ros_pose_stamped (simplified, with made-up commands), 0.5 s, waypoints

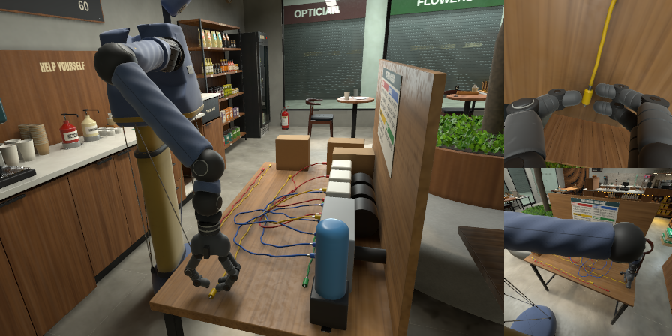R 373 -1029 23, -2 -6 -100, 100 -8 -2, 19, tips 0 -22 159, 15 20 160, -15 20 160. Base. Camera 543 -1743 637, -5 94 -34, 100 4 -5
pose: {position: {x: 0.3734, y: -1.0286, z: 0.0230}, orientation: {x: 0.735, y: 0.678, z: -0.029, w: 0.016}}
gripper: {position: 0.0194}
thumb: {thumb_x: 0.0000, thumb_y: -0.0218, thumb_z: 0.1585}
index: {index_x: 0.0152, index_y: 0.0203, index_z: 0.1601}
middle: {middle_x: -0.0152, middle_y: 0.0198, middle_z: 0.1596}
base: {forward: 0.0000, left: 0.0000, turn_left: 0.000}

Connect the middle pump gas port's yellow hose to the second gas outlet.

pose: {position: {x: 0.3722, y: -1.0286, z: 0.0004}, orientation: {x: 0.734, y: 0.678, z: -0.029, w: 0.017}}
index: {index_x: 0.0152, index_y: 0.0205, index_z: 0.1596}
middle: {middle_x: -0.0152, middle_y: 0.0204, middle_z: 0.1593}
base: {forward: 0.0000, left: -0.0001, turn_left: 0.000}
